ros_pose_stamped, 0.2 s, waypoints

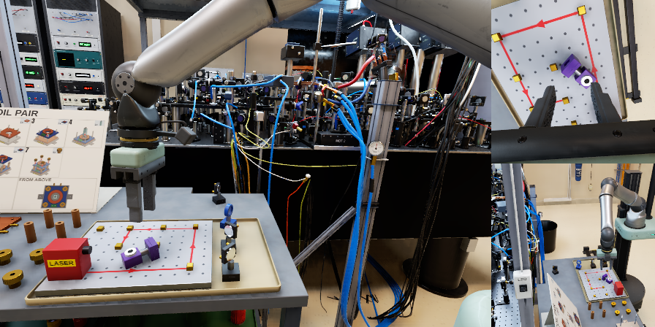R 492 -365 117, 1 6 -100, 18 98 6, 44. Camera 357 80 334, -12 -96 -27, -99 11 4
pose: {position: {x: 0.4924, y: -0.3648, z: 0.1167}, orientation: {x: 0.089, y: 0.996, z: 0.029, w: 0.000}}
gripper: {position: 0.0436}

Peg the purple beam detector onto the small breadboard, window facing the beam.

pose: {position: {x: 0.4946, y: -0.3630, z: 0.1167}, orientation: {x: 0.168, y: 0.986, z: 0.014, w: -0.018}}
